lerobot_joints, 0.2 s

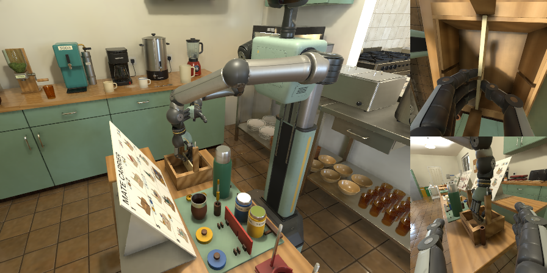R joints -21 36 13 112 -53 27 115, 448 -199 188, 50 87 -3, 87 -50 -1, 126, tips 0 -75 145, 23 74 147, 0 74 147, -23 74 147. L joints 93 -9 -127 58 -63 31 -20, 549 -28 77, -18 2 -98, 98 0 -18, 0, tips 0 11 144, 23 -7 146, 0 -7 146, -23 -7 146. Torso joints 771. Base. Camera 851 810 682, -38 -79 -48, -90 43 0
{"right_j1.pos": -20.8, "right_j2.pos": 35.6, "right_j3.pos": 13.1, "right_j4.pos": 111.6, "right_j5.pos": -53.1, "right_j6.pos": 27.5, "right_j7.pos": 115.3, "right_grip.pos": 100, "right_thumb_x.pos": 0.0, "right_thumb_y.pos": -75.3, "right_thumb_z.pos": 145.1, "right_index_x.pos": 23.0, "right_index_y.pos": 73.6, "right_index_z.pos": 146.7, "right_middle_x.pos": 0.0, "right_middle_y.pos": 73.6, "right_middle_z.pos": 146.7, "right_ring_x.pos": -23.0, "right_ring_y.pos": 73.6, "right_ring_z.pos": 146.7, "left_j1.pos": 93.2, "left_j2.pos": -8.8, "left_j3.pos": -127.0, "left_j4.pos": 58.4, "left_j5.pos": -62.8, "left_j6.pos": 30.6, "left_j7.pos": -20.0, "left_grip.pos": 0, "left_thumb_x.pos": 0.0, "left_thumb_y.pos": 10.5, "left_thumb_z.pos": 144.1, "left_index_x.pos": 23.0, "left_index_y.pos": -7.4, "left_index_z.pos": 146.0, "left_middle_x.pos": 0.0, "left_middle_y.pos": -7.3, "left_middle_z.pos": 146.1, "left_ring_x.pos": -23.0, "left_ring_y.pos": -7.2, "left_ring_z.pos": 146.0, "t1.pos": 771.3, "forward.pos": 0.0, "left.pos": 0.0, "turn_left.pos": 0.0}

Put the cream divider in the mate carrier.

{"right_j1.pos": -20.8, "right_j2.pos": 35.6, "right_j3.pos": 13.1, "right_j4.pos": 111.6, "right_j5.pos": -53.1, "right_j6.pos": 27.4, "right_j7.pos": 115.4, "right_grip.pos": 100, "right_thumb_x.pos": 0.0, "right_thumb_y.pos": -75.3, "right_thumb_z.pos": 145.1, "right_index_x.pos": 23.0, "right_index_y.pos": 73.6, "right_index_z.pos": 146.8, "right_middle_x.pos": 0.0, "right_middle_y.pos": 73.6, "right_middle_z.pos": 146.8, "right_ring_x.pos": -23.0, "right_ring_y.pos": 73.6, "right_ring_z.pos": 146.8, "left_j1.pos": 92.7, "left_j2.pos": -9.0, "left_j3.pos": -127.1, "left_j4.pos": 57.8, "left_j5.pos": -62.7, "left_j6.pos": 30.4, "left_j7.pos": -20.2, "left_grip.pos": 0, "left_thumb_x.pos": 0.0, "left_thumb_y.pos": -11.5, "left_thumb_z.pos": 132.1, "left_index_x.pos": 23.0, "left_index_y.pos": 4.5, "left_index_z.pos": 140.3, "left_middle_x.pos": 0.0, "left_middle_y.pos": 4.5, "left_middle_z.pos": 140.4, "left_ring_x.pos": -23.0, "left_ring_y.pos": 4.5, "left_ring_z.pos": 140.4, "t1.pos": 771.3, "forward.pos": 0.1, "left.pos": 0.0, "turn_left.pos": 0.0}
